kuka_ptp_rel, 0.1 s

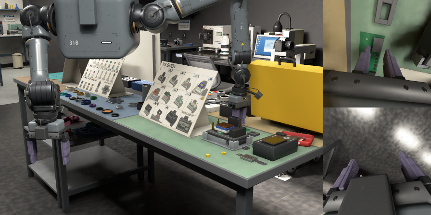R joints 25 -9 -30 83 15 -110 16, 511 -10 957, 0 0 -100, 0 -100 0, 94. L joints 14 116 -116 115 10 1 -55, -59 592 918, 0 0 -100, 72 -69 0, 31. Torso joints 682. Base. Camera 1501 492 1393, -96 -15 -26, -15 99 -2

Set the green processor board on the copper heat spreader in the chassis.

L: PTP_REL {A1 0.12, A2 -0.54, A3 -0.16, A4 -0.34, A5 0.13, A6 -0.18, A7 0.12}
